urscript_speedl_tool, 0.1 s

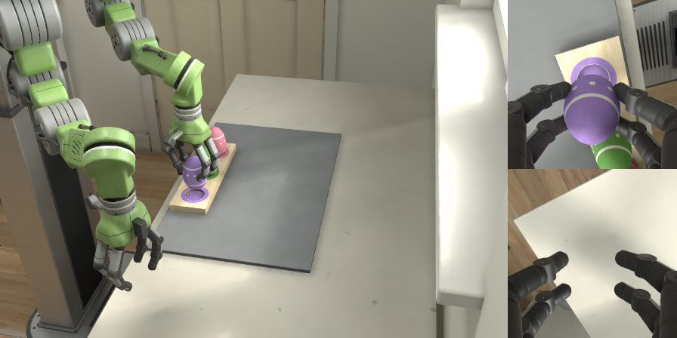R -247 790 826, 0 100 0, 59 0 81, 45, tips 19 -30 146, 18 30 146, -18 31 146, -18 -31 147. L -171 845 1218, 0 100 0, -86 0 52, 38, tips 19 26 145, 18 -27 146, -18 -27 146, -18 27 145. Base. Camera 946, -2 57 82, 100 3 0

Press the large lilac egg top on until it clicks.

speedl(in_tool([0.000, 0.000, 0.000, 0.00, 0.00, 0.00]), a=5) # right
rq_move(164) # right
set_thumb([0.000, 0.000, 0.000]) # right
set_index([0.000, 0.000, 0.000]) # right
set_middle([0.000, 0.000, 0.000]) # right
set_ring([0.000, 0.000, 0.000]) # right
speedl(in_tool([0.021, 0.003, 0.077, 0.00, 0.00, 0.00]), a=5) # left
rq_move(208) # left
set_thumb([0.001, 0.025, 0.015]) # left
set_index([0.000, -0.035, 0.025]) # left
set_middle([0.000, -0.035, 0.025]) # left
set_ring([0.000, 0.035, 0.025]) # left
set_base([0.000, 0.000, 0.00])
